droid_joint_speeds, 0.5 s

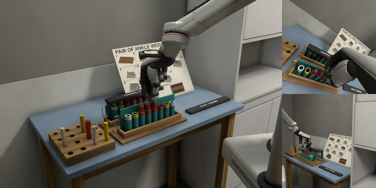R joints -57 -1 125 -59 41 69, 409 384 949, 3 1 -100, 98 22 3, 13, tips 21 49 176, 34 85 178, 9 82 178, -14 60 80, -31 59 72. Torso joints 463. Base. Camera -548 593 1357, 91 -16 -38, -18 -98 -1

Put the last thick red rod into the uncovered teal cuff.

[-0.42, 0.53, -0.67, -0.11, 0.74, 0.29, 0.83, 0.000, -0.009, 0.000, 0.000, 0.004, 0.000, 0.000, 0.013, 0.000, 0.000, -0.003, 0.021, 0.001, -0.007, 0.021, 0.000, 0.000, 0.000, 0.000]
